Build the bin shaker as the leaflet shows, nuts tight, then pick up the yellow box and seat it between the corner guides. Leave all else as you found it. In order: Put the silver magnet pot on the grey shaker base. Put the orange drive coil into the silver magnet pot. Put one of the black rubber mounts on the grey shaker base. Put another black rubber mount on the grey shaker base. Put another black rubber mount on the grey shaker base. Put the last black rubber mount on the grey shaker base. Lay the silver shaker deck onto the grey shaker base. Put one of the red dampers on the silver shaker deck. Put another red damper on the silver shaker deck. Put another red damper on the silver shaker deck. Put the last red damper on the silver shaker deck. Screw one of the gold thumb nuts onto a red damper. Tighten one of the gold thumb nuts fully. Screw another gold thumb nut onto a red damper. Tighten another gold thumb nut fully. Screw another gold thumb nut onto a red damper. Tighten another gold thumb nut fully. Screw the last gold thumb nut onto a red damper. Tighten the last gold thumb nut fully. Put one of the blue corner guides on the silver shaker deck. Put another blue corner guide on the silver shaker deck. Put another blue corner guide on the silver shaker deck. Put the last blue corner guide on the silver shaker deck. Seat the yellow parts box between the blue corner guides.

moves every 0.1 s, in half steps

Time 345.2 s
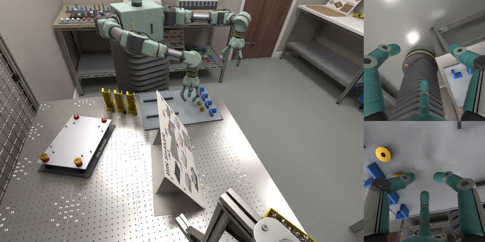C544 R520673484500600499417500555038t500473647i524513647m477514647e450596480 L591644549501600500535500406093t500555646i547473647m453473647e573602617

B508561462
B507558464
B506553467
B505546471
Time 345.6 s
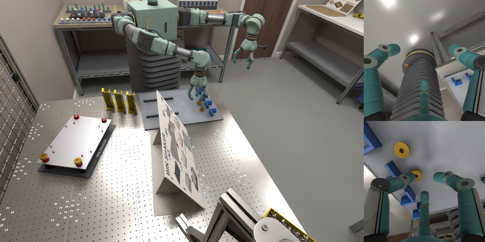C544 R531673486500600499423500564038t500473647i524513647m477514647e460596490 L607645544500600500525500403093t500555646i547473647m453473647e597602613

B505539476
B504531481
B502521487
B501511493
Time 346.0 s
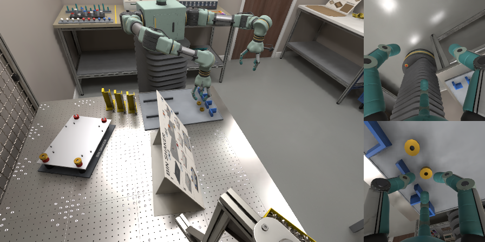C544 R536673486500600499426500567038t500473647i524513647m477514647e466596494 L615645540500600500520500402093t500555646i547473647m453473647e610602609

hold
hold
hold
hold
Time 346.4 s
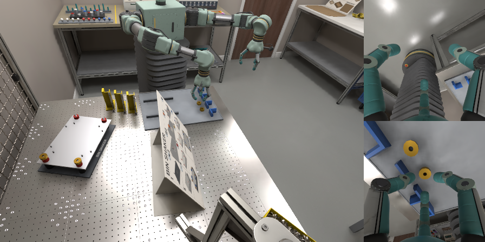C544 R535673486500600499426501568038t500473647i524513647m477514647e467596494 L614644540501600500520500402093t500555646i547473647m453473647e611602609

hold
hold
hold
hold
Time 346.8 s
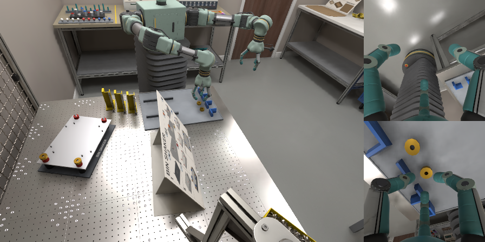C544 R535673486500600499426500567038t500473647i524513647m477514647e467596495 L615644540501600500520500402093t500555646i547473647m453473647e611602609

hold
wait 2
R496500501
R491510498500504500500
R489524494502508500500
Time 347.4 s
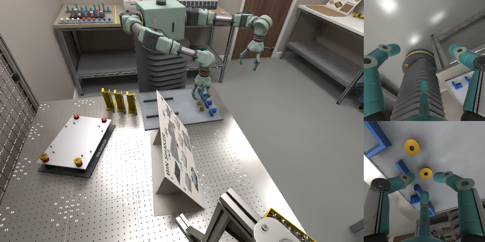C544 R535674486500600499426500568038t500473647i524513647m477514647e467596495 L615644540501600500520500402093t500555646i547473647m453473647e611602609

R489532496502510500500
R493536497
R496534499
R496530501
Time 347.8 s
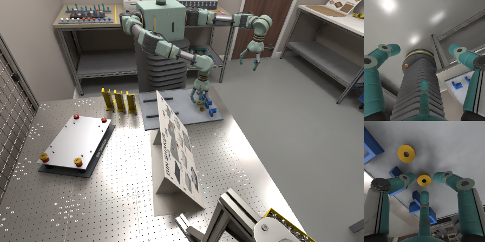C544 R534680485500600500429500571038t500473647i524513647m477514647e467601494 L615644540501600500520500402093t500555646i547473647m453473647e611602609

R496518503
R496508503
hold
Rt500505500i496498500m504497500
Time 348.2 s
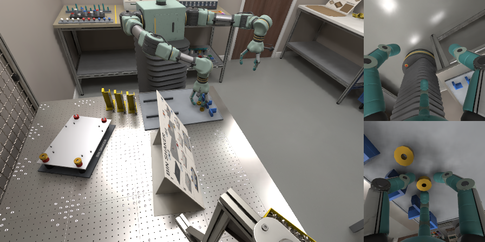C544 R534682485500600500430500571038t500473647i524513647m477514647e467602494 L615644540501600500520500402093t500555646i547473647m453473647e611602609

Rt500509500i492496500m508495500
Rt500505499i494496498m506496498
Rt500503500i497498500m503498500
Rt500503499i497498499m503498499
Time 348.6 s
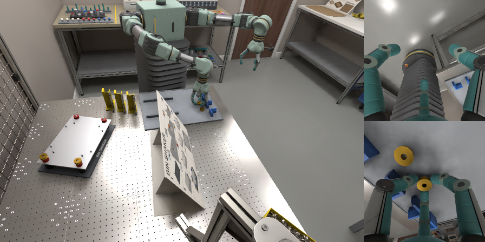C544 R534683485500600500429500571026t500479647i518510647m482511647e467602494 L615644540501600500520500402093t500555646i547473647m453473647e611602609

Rt500508497i491495496m509495496
Rt500513494i485492492m515491492
Rt500514494i483491491m517490491
hold
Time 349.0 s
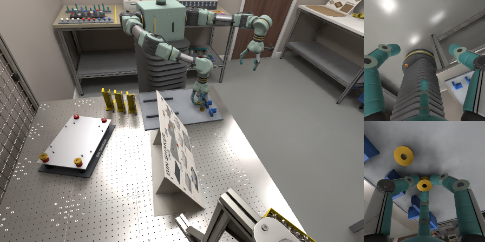C544 R534683485500600500429500571022t500481646i516510646m483510646e467602494 L615644540501600500520500402093t500555646i547473647m453473647e611602609

Ri485490492
Rm517491491
hold
hold
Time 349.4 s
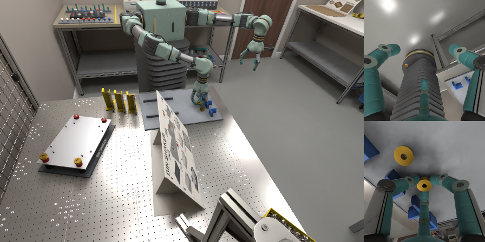C544 R534682485500600500429500571022t500482646i516510646m483510646e467602494 L615644540501600500520500402093t500555646i547473647m453473647e611602609

hold
hold
R496496499
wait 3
R494474501500498498500
R487450498500496498500
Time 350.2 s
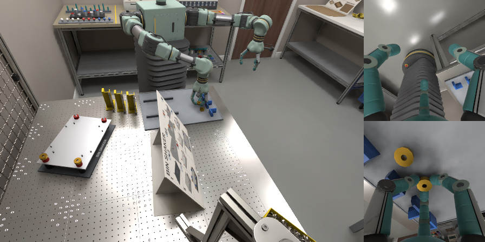C544 R534682485500600500429500571022t500482646i516510646m483510646e466602494 L615644540501600500520500402093t500555646i547473647m453473647e611602609

R461424489500488500500
R428412477500482500500
R400412468500474500500
R385420463500470500500
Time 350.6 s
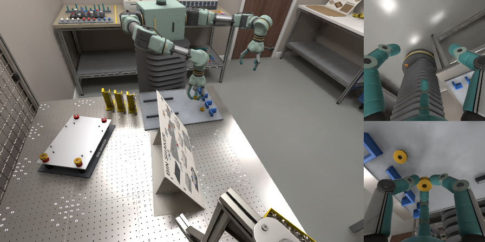C544 R527671483500600500425500566022t500482646i516510646m483510646e456592490 L615644540501600500520500402093t500555646i547473647m453473647e611602609

R379430462500466500500
R376436461500466502500
R374442459500464502500
R372444458500464500500
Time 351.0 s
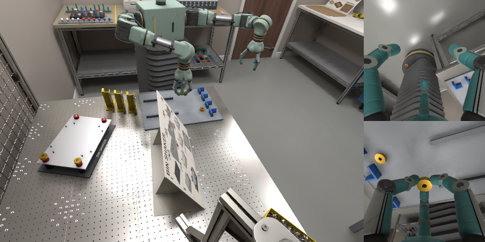C544 R505658475500600500412500548022t500482646i516510646m483510646e436583486 L615644540501600500520500402093t500555646i547473647m453473647e611602609

R370448458500464500500i486489492m518492491
R370450458500466500500
R368454458500466502500
R368458458500464502500
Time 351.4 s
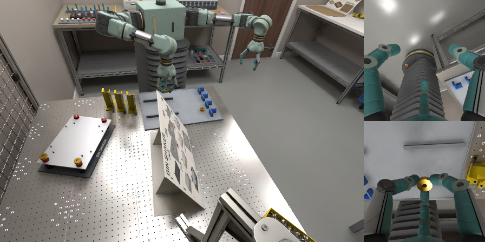C544 R486651469501600500405501532022t500481646i517509646m484510646e416577487 L615644540501600500520500402093t500555646i547473647m453473647e611602609

R367460456500464500500t500511495i487492494m514492493e396474518
R367462456500464500500t500509496i490494495m511494494
R367462456500464500500
R365468457500464500500
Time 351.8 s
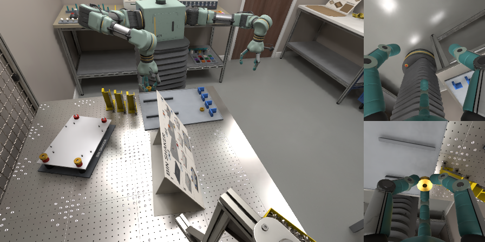C544 R464645462501600500401501511022t500481646i517510646m484510646e397573491 L615644540501600500520500402093t500555646i547473647m453473647e611601609

R365470457498464502500i489493494
R365472455498464502500
R365474455498464502500i488493494m512493494
R365478455500462500500t500510496i487493494m513492494
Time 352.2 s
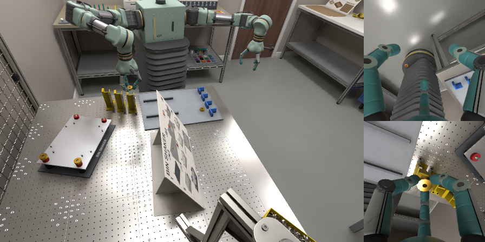C544 R439640454500600500401500488022t500481646i517510646m484510646e382573497 L614644540501600500520500402093t500555646i547473647m453473647e611601609

R363484455500462500500e436522527
R363488455500462500500t500511495i487492493m514492493e444522525
R363494455500464500500e451532520
R365498455500464502500i486491493m515492492e461530518
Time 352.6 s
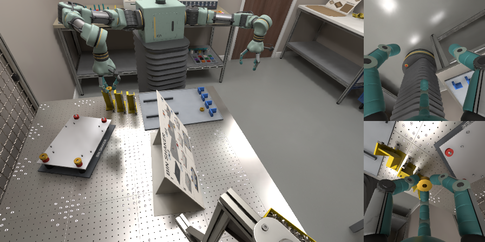C544 R416638447501600500405501467022t500481646i517510646m483510646e371576502 L614644540501600500520500402093t500555646i547473647m453473647e611601609

R365506457498464502500e466530515
R367516456498464502500t500512495m516491492e475532509
R370530458498464500500
R376546461500464500500
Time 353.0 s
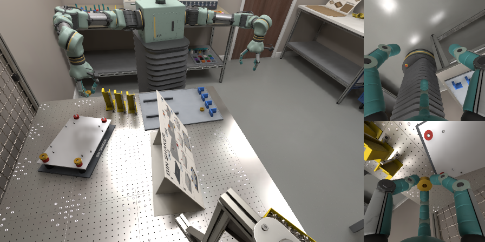C544 R394640439501600500414501449022t500482646i517510646m483510646e366582505 L614644540501600500520500402093t500555646i547473647m453473647e611601609

R392570466500468500500t500513494i485490492m516491491
R411586472498474502500
R442586483498482502500
R470570492
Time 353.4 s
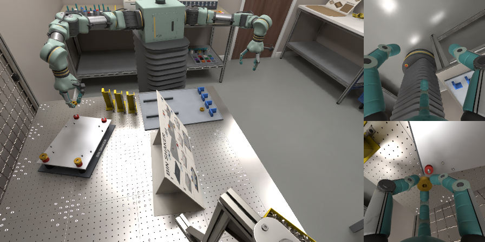C544 R378654434501600500423501436022t500482646i517510646m484510646e365588504 L614644540501600500520500402093t500555646i547473647m453473647e611601609

R489542498
R498518502498498500500
hold
hold
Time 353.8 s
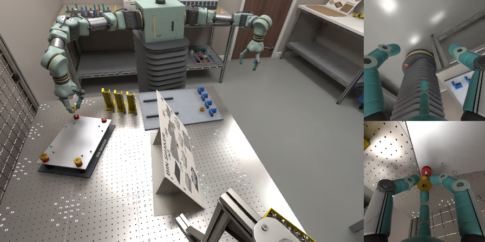C544 R377659434501600500425500434022t500482646i517510646m484510646e365591503 L614644540501600500520500402093t500555646i547473647m453473647e611601609

hold
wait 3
R503496504
hold
hold
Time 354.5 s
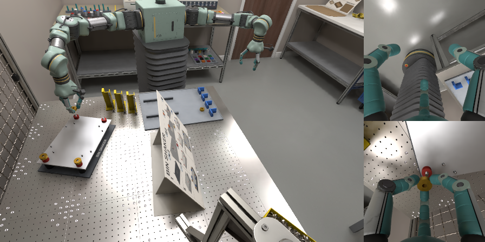C544 R377659434500600500425500434022t500482646i517510646m484510646e365591504 L614644540501600500520500402093t500555646i547473647m453473647e611601609

hold
R502510498
R501522494502500500500
R500526492
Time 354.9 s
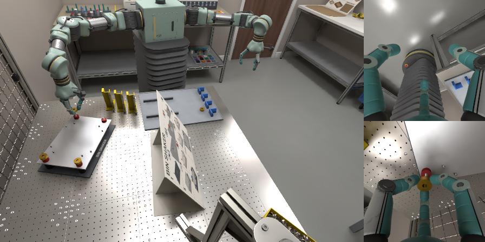C544 R377662433500600500425501434022t500482646i517510646m484510646e366592503 L614644540501600500520500402093t500555646i547473647m453473647e611601609

R501520496
R500516500
R501514504
R499510504
